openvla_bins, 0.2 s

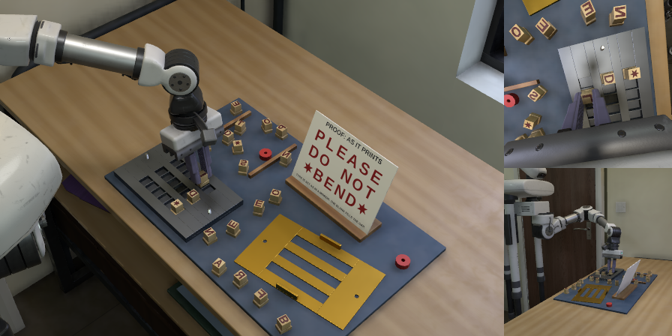R -98 11 1364, 12 79 60, -74 47 -47, 16. Base. Camera 1036, 0 -70 -72

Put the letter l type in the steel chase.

128 130 130 128 128 128 0 128 128 128
